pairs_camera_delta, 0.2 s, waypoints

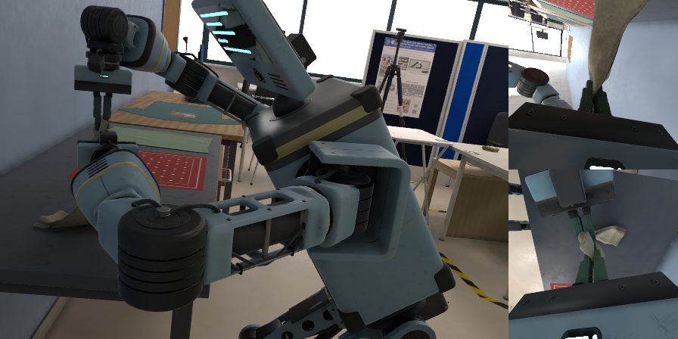R -331 -96 899, -13 96 26, -91 -1 -41, 5. L -328 -58 908, -39 -31 87, -91 0 -41, 4. Base. Camera 618, 13 -95 -27

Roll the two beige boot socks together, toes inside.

R: position x=-1 y=-2 z=+0 rotation rx=+0.2 ry=-0.1 rz=+0.4 grip=+35 | L: position x=+2 y=+0 z=+1 rotation rx=-0.1 ry=+0.3 rz=+0.2 grip=-4 | base forward=+0 left=+0 turn_left=+0.0
